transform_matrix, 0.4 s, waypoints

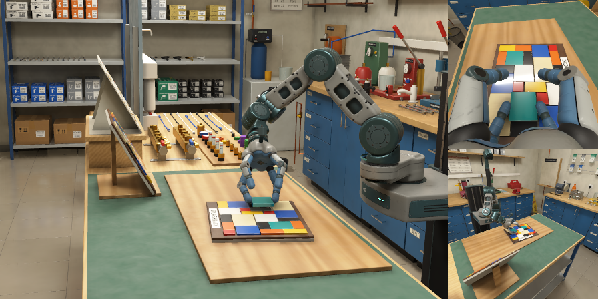R 555 123 85, 12 74 -66, 62 -58 -53, 84, tips 0 -51 157, 51 0 157, 0 52 157, -51 0 157. Base. Camera 1061 1698 563, -24 -95 -22, -97 24 1
matrix: 0.779 0.616 0.121 0.555 0.344 -0.580 0.738 0.123 0.525 -0.533 -0.664 0.085; gripper: 0.084; thumb: 0.000 -0.051 0.157; index: 0.051 0.000 0.157; middle: 0.000 0.052 0.157; ring: -0.051 0.000 0.157
base: 0.000 0.000 0.000

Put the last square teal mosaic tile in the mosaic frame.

matrix: 0.775 0.620 0.121 0.555 0.347 -0.578 0.738 0.124 0.528 -0.530 -0.663 0.082; gripper: 0.069; thumb: 0.000 -0.052 0.157; index: 0.052 0.000 0.157; middle: 0.000 0.043 0.156; ring: -0.043 0.000 0.156
